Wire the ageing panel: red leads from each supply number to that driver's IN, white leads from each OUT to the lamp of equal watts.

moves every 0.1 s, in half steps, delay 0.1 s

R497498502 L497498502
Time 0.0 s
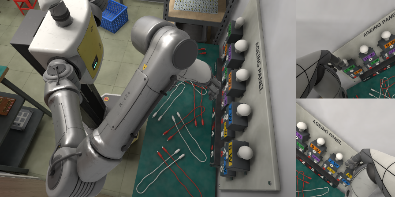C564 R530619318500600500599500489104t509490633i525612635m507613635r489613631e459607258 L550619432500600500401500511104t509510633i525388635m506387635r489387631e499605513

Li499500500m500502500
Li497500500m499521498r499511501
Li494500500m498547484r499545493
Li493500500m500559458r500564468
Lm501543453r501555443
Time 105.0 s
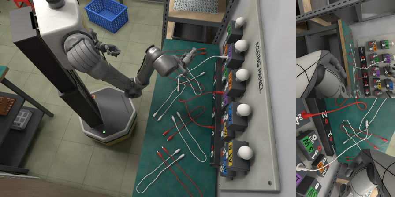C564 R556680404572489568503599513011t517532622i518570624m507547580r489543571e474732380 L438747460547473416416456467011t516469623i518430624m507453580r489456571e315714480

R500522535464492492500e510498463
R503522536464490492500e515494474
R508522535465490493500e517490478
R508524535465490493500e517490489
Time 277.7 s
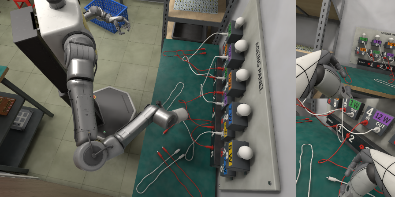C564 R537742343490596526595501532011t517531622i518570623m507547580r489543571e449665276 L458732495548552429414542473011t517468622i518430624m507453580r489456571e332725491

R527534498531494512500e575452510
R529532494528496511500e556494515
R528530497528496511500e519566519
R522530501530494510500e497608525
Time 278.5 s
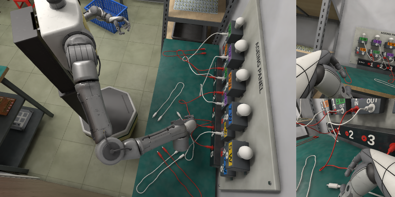C564 R547755343475576560592500539011t517531622i518570623m507547580r489543571e460681284 L458732495548552429414542473011t517468622i518430624m507453580r489456571e332725491

R498500501
hold
hold
hold
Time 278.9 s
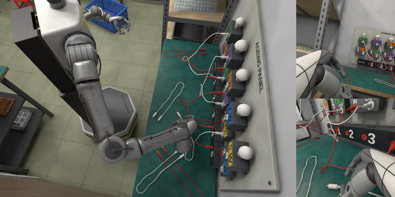C564 R548756344473575561592500540011t517531622i518570623m507547580r489543571e461684285 L458732495548552429414542473011t517468622i518430624m507453580r489456571e332725491

hold
R495502508
R490508518
R486514530
R481520538
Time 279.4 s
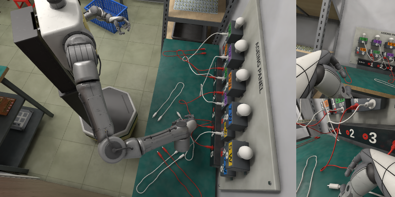C564 R547757346473575561592500540011t517531622i518570623m507547580r489543571e460685286 L458732495548552429414542473011t517468622i518430624m507453580r489456571e332725491

R483524537502500499500
R486524527
R491522515
R497522507
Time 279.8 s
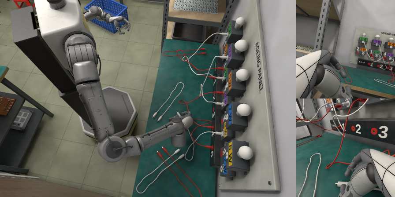C564 R544762352473574561592500540011t517531622i518570623m507547580r489543571e460688287 L458732495548552429414542473011t517468622i518430624m507453580r489456571e332725491

R498516501
R497510499
hold
R497504499r501501500
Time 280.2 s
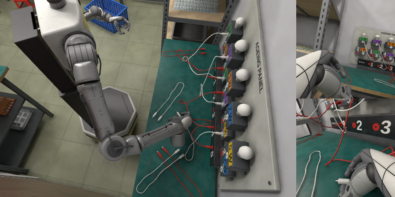C564 R544766353474574561592499540011t517531622i518570623m507547580r489543571e460691289 L458732495548552429414542473011t517468622i518430624m507453580r489456571e332725491

hold
Rt500503500i500497500
Rt501504500i501496500r500500501
hold
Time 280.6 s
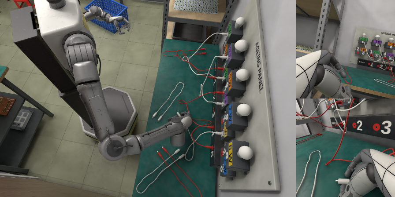C564 R544766353474575561591499540011t517532622i518569623m507547580r489543571e460691289 L458732495548552429414542473011t517468622i518430624m507453580r489456571e332725491

Rt501504500i501496500
Rt501504500i500496500
Ri500496500
Rt501504500i500496500
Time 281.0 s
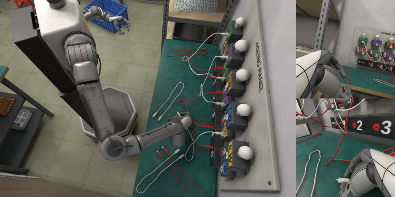C564 R544766353474575561591499540002t518537622i519564624m507547580r489543571e460691289 L458732495548552429414542473011t517468622i518430624m507453580r489456571e332725491

Rt500502500i500497499
Rt500507498i501492497m500500498r500501498
Rt501512496i502488494m500500496r500500497
Rt501513495i502487493
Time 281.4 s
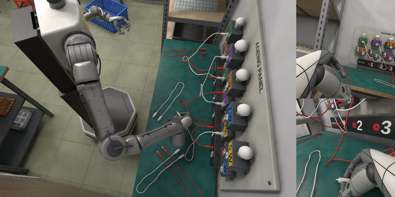C564 R544766353474575561591499540000t518538622i519562624m507547579r489544570e460691289 L458732495548552429414542473011t517468622i518430624m507453580r489456571e332725491

Rt501513496m500500497r501500497
Rt501512495i502488494m500500497r501500497
Rt501512495m500500497
Rt501512495m500500497r500500497
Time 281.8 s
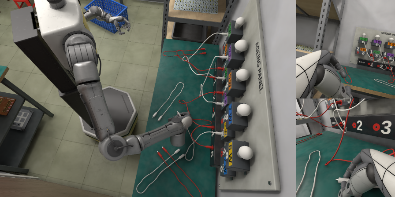C564 R544766353474575561591499541000t518539622i519561623m507547575r489544568e460691289 L458732495548552429414542473011t517468622i518430624m507453580r489456571e332725491

Rt501512495m500500497
R494500499t501512496m500500497r500500497
R493494500t501512496m500500497r500501497
R490478499t501512496m500500497
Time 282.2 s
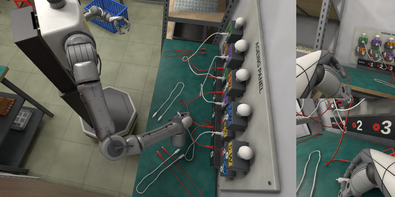C564 R544766353474575561591499541000t518539622i519562623m507547571r489545566e460691288 L458732495548552429414542473011t517468622i518430624m507453580r489456571e332725491

R487458501501502502500t501512495m500501498r500501497
R482438502501506502500t501512495m500501498r500501497e492442468
R478418499502510503500t501512495
R480404494504514507500t501512496r500501498
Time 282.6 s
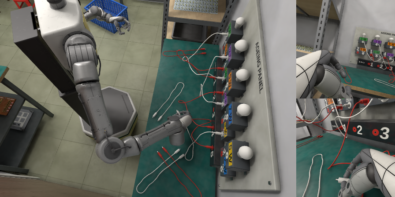C564 R541756353475574562593500537000t518539622i519562623m507548568r489546562e457678282 L458732495548552429414542473011t517468622i518430624m507453580r489456571e332725491

R485398488507516507500t501512496
R492394486507518507500t501512496e486398473
R495394484507520507500t501512495e486388478
R493392485507520507500t501512495
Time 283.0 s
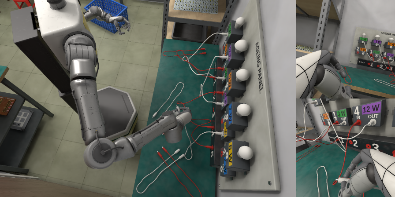C564 R539733350480571568597504525000t518539622i519562623m507548568r489547560e454655275 L458732495548552429414543473011t517468622i518430624m507453580r489456571e332725491

R494394487507520507500t501512495
R493398485506520510500t501512496
R491408482506520510500t501512496e450450491
R490426473508524509500t501512496e437482490 Le501500494
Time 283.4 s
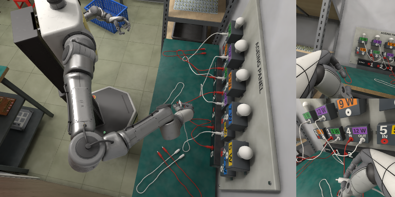C564 R539714348486567573599509512000t518539622i519562623m507548567r489547560e450638274 L458732495548552429414542473011t517468622i518430624m507453580r489456571e332725491

R489448460511530510500t501512495e435492491
R488466454509532511500t501512495e439500493
R488474454509532511500t501512495e436512492
R488480454510534513500t501512496e432526493
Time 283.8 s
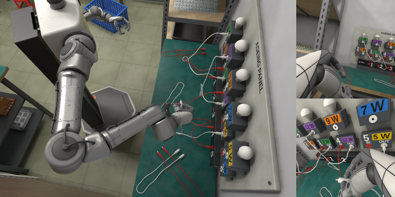C564 R537702340496562579598516492000t518539622i519562623m507548567r489547560e437634273 L458732495548552429414542473011t517468622i518430624m507453580r489456571e332726491

R485482453510534513500t501512496e431536495
R485482453510534513500t501512496e433550499
R484482456510534513500t501512495e434560503
R487480456508534514500t501512495e443568507
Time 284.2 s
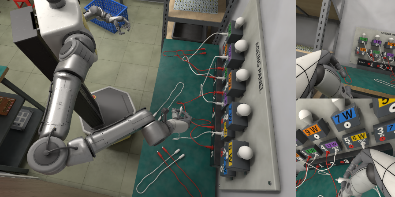C564 R535697330511556582591527469000t518539622i519562623m507548567r489547560e423642272 L458732495548552429414542473011t517468622i518430624m507453580r489456571e332725490

R487480456508534514500t501512495e448572511
R487480456509534511500t501512496e456576516
R487482456509532511500t501512496e464574518
R485482457508532514500t501512496e476568517
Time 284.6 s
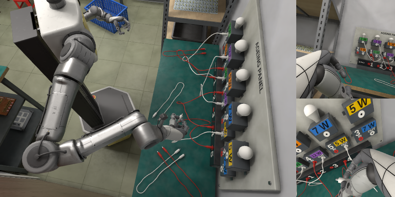C564 R532693318530552580575539447000t518539622i519562623m507548567r489547560e409662275 L458732495548552429414543473011t517468622i518430624m507453580r489456571e332725491

R487480456508532514500t501512495e485564518
R488480458508534514500t501512495e493562519
R488480458508534514500t501512495e502558518
R486480459508532514500t501512496e503540512
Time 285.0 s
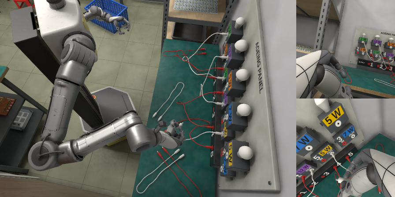C564 R530689309543550575558549435000t518539622i519562623m507548567r489547560e407672278 L458732495548552429414543473011t517468622i518430624m507453580r489456571e332725491

R489480460507532512500t501512496
R489480460507532512500t501512496
R486478459508532514500t501512495e501486494
R490478461508532514500t501512495e513506499
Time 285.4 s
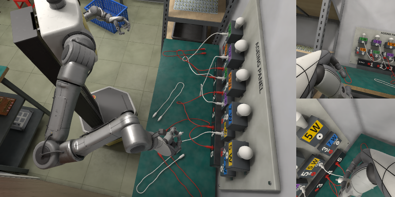C564 R528685299556550566535558427000t518539622i519562623m507548567r489547560e407676280 L458732495548552429414543473011t517468622i518430624m507453580r489456571e332725491

R496480460507532512500t501512495e522508498
R513486464507530512500t501512496
R535490473506526510500t501512496
R557496481505520509500t501512496
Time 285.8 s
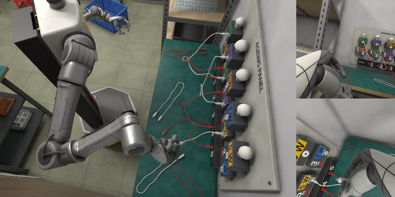C564 R530682288567552554509566425000t518539622i519562623m507548567r489547560e414675278 L458732495548552429414543473011t517468622i518430624m507453580r489456571e332725491

R576500486504518507500t501512496
R584500488504518507500t501512495
R584500488503518505500t501512495
R581500490503516505500t501512495
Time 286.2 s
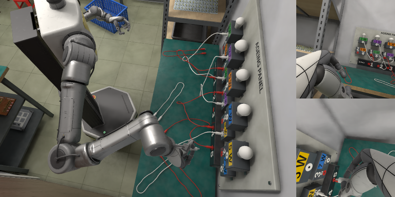C564 R544682284570553547496569428000t518539622i519562623m507548567r489547560e427670275 L458732495548552429414543473011t517468622i518430624m507453580r489456571e332725491

R578500489503516505500t501512496
R565498491502514503500t501512496e563462499
R543498494501510502500t501512496e542470500
R521500499t501512496e524486501
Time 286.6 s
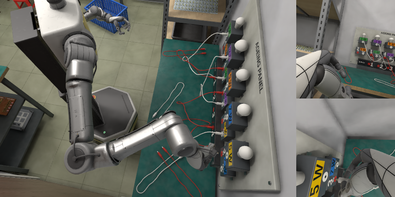C564 R561683281573555541486571431000t518539622i519562623m507548567r489547560e443663274 L458732495548552429414542473011t517468622i518430624m507453580r489456571e332725491

R506498501500502500500t501512495e510496501
Rt501512495e503500501
Rt501512495
Rt501512496
